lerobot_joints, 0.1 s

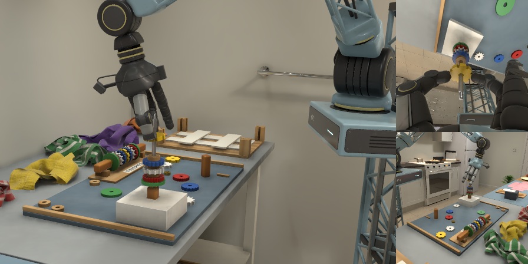R joints -57 44 -52 100 36 73 81, 612 232 998, -28 -3 -96, 1 -100 3, 41, tips 0 -36 158, 30 106 171, 0 29 160, -30 95 176. Torso joints 509. Camera 495 1294 1243, 1 -98 -22, -100 -2 4
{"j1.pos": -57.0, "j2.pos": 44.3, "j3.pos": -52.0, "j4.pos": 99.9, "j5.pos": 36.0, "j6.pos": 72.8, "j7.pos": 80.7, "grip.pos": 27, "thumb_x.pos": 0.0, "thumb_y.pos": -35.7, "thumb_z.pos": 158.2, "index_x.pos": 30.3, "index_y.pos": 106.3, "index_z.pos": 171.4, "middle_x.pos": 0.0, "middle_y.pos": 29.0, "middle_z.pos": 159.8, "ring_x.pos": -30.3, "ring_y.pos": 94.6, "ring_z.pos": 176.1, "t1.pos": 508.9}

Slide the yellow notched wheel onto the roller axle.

{"j1.pos": -52.8, "j2.pos": 47.9, "j3.pos": -48.4, "j4.pos": 95.0, "j5.pos": 34.2, "j6.pos": 79.2, "j7.pos": 76.9, "grip.pos": 17, "thumb_x.pos": 0.0, "thumb_y.pos": -30.9, "thumb_z.pos": 156.4, "index_x.pos": 30.3, "index_y.pos": 107.2, "index_z.pos": 171.0, "middle_x.pos": 0.0, "middle_y.pos": 21.9, "middle_z.pos": 157.3, "ring_x.pos": -30.3, "ring_y.pos": 94.4, "ring_z.pos": 176.2, "t1.pos": 508.8}
